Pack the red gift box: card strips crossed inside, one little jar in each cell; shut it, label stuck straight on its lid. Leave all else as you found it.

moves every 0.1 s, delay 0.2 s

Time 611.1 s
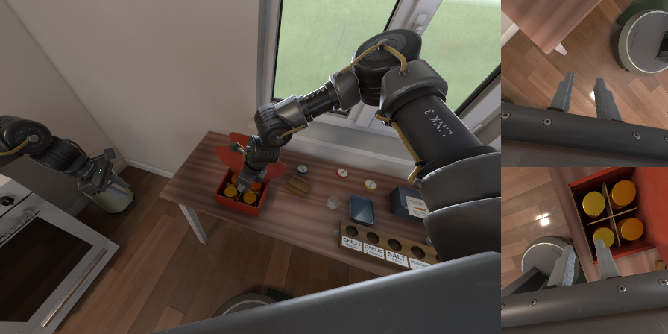C550 R492647346472595513542500591030e565545341 L392646338534594508525500403030e359568276

R503500500 B500500428
B500500426
B500500427
B500500431
B500500439
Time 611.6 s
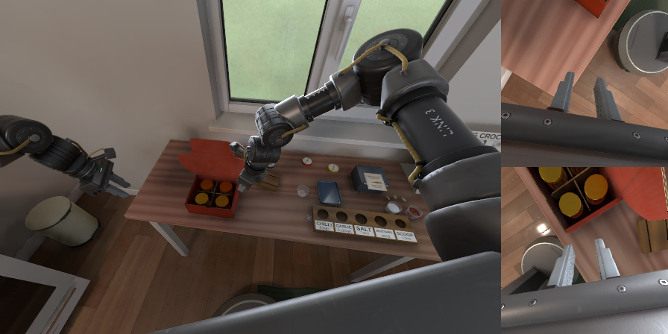C550 R492647345472595513542500591030e566545340 L392646338534594508525500403030e358568277

R500500500 B500500452
R499500500 B500500467
L498500499 B500500483
L497500498
R497500499
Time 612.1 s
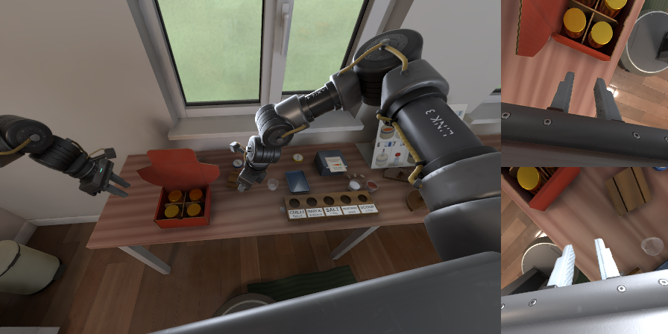C550 R492647345471595513542501591030e562545341 L392646338533594508525500403030e356568274

hold
hold
hold
hold
hold
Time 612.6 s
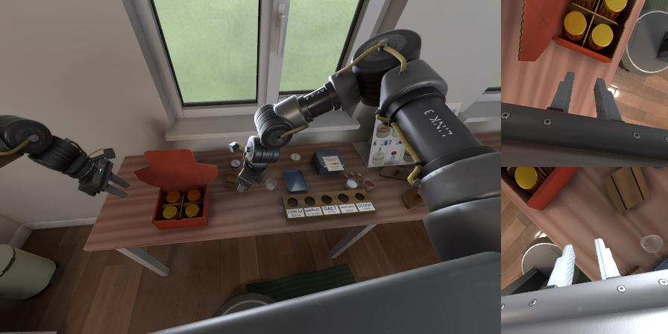C550 R492647345472595513542500591030e562545341 L392646338534594508525500403030e357568274

hold
R490498502500494499500 L499497504500503502500
R480497505500488498500 L498494511499507505500e512484518
R466494508500480497500 L498488522499510506500e521474530
R458493511499475497500 L497485530499511505500e528469537
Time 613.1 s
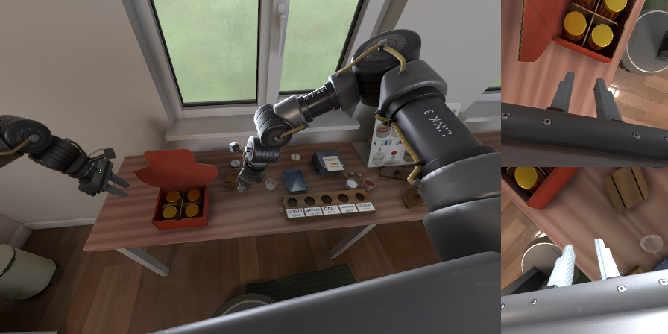C550 R490646346472595512538500592030e559545341 L391645339532594507522500403030e359565277

R452491513499472497500 L499483537500508501500e533471538
R453490516499473497500 L499486539500504498500e538478537
R461484527500480501500 L499494536
R471482537500488505500 L498503528501500499500
R485490542500495505500 L499506515
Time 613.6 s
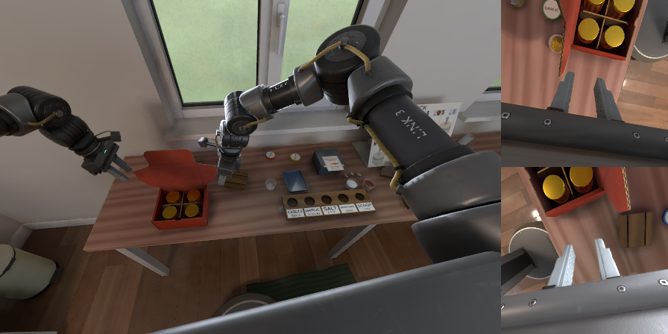C550 R469642352474597499497500600030e537543337 L390639354530595502510499400030e375554294

R493502536500498503500 L501503507
R497506522
hold
hold
hold
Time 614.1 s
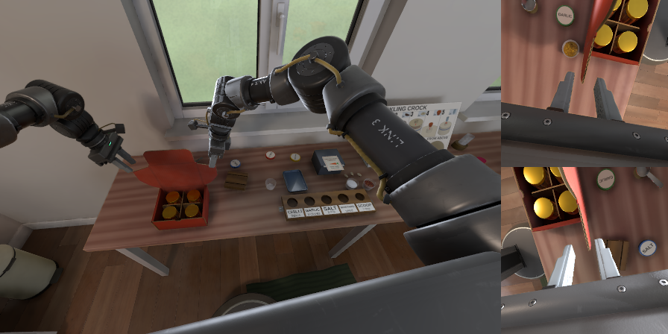C550 R462640367470595496489501599030e532547336 L390640360531595503510500400030e380556298

hold
L501500500
R500501500 L501501500
R499506501 L502506500
R498512501 L504511501
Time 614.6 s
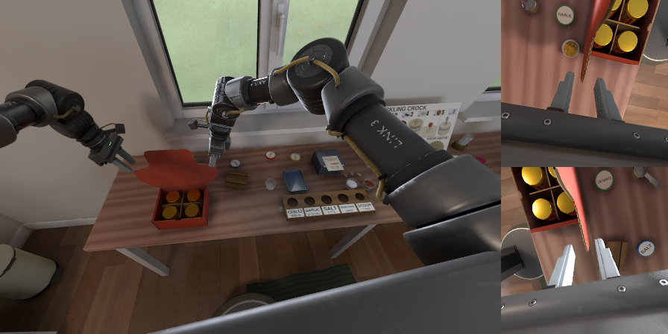C550 R462640368469595497489500599030e532547336 L390640360531595503510500401030e380556298

R497515501 L505514501
R496514501 L505514501499499500500
R496514500 L505514500
R496512499501500500496 L505512500500500500496
R498507499 L503508500
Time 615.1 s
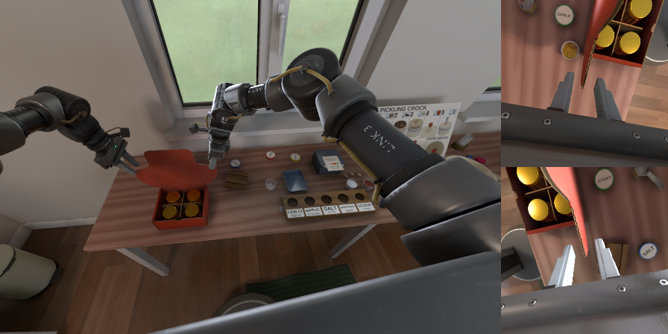C550 R461646368469595496490500599030e529552336 L392646361531595503511500401030e382560299

R499503499
R500500500500500500496
R500500500500500500496 L500499500500500500496
R500500500500500500496
R500500500500500500496 L500499500500500500496
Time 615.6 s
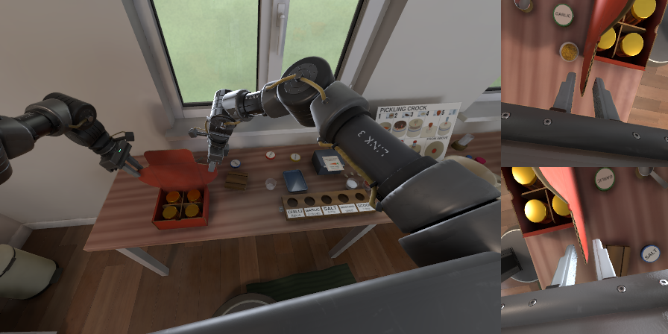C550 R460649368469595497490500599022e528554335 L393649361531595503510500401022e382561300

R500499500500500500496
R500499500500500500496 L500500499500500500496
R500500500500500501496 L500500499
R500500500500500500496 L500500500500500500496
R501500499500500500497
